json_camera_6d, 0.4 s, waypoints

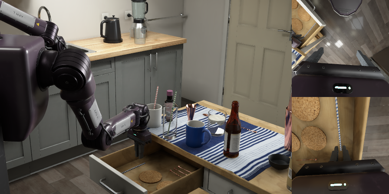R -29 258 1705, 0 94 34, -67 -25 70, 13. L -364 -14 1595, -1 94 34, -100 -3 6, 110. Camera 882, 1 -94 -34
{"right": {"position": [-0.029, 0.258, 1.705], "rotation": [-0.743, 0.224, -0.631, -0.669, -0.253, 0.698], "gripper": 0.013}, "left": {"position": [-0.364, -0.014, 1.595], "rotation": [-0.071, 0.339, -0.938, -0.997, -0.030, 0.064], "gripper": 0.110}}

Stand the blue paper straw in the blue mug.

{"right": {"position": [-0.028, 0.274, 1.710], "rotation": [-0.743, 0.218, -0.633, -0.669, -0.260, 0.696], "gripper": 0.013}, "left": {"position": [-0.364, -0.014, 1.595], "rotation": [-0.071, 0.339, -0.938, -0.997, -0.030, 0.065], "gripper": 0.110}}
